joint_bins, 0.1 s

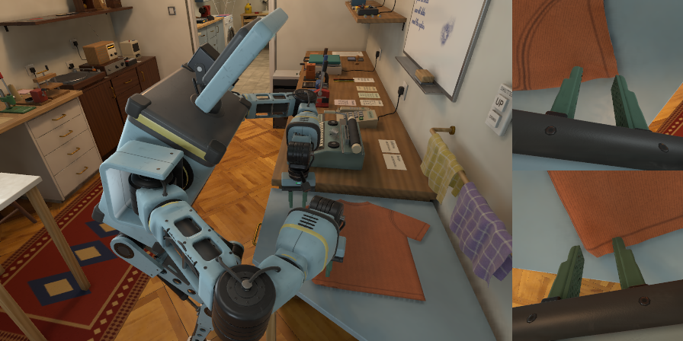R joints 112 44 -91 114 80 -85 -13, 469 -183 782, 1 1 -100, 99 -13 1, 34. L joints 118 31 -100 124 80 -81 11, 387 91 781, 1 -1 -100, -99 -12 -1, 34. Torso joints 330. Base. Camera 424 -732 1459, -18 82 -55, 98 19 -4

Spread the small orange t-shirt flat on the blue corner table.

128 129 128 128 129 128 121 69 128 127 127 127 129 127 121 69 128 128 128 128
